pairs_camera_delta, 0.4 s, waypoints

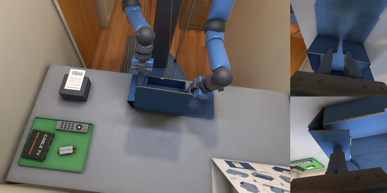R -23 -68 889, -11 81 57, 99 15 -2, 0. L 204 -5 906, -42 30 85, -14 91 -39, 31. Base. Camera 896, 5 -41 -91

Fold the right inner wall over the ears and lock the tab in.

R: position x=-1 y=+6 z=+3 rotation rx=+1.1 ry=-3.5 rz=+2.8 grip=+52 | L: position x=-1 y=+5 z=+9 rotation rx=+0.0 ry=+0.3 rz=-0.4 grip=+3 | base forward=+0 left=+0 turn_left=+0.0
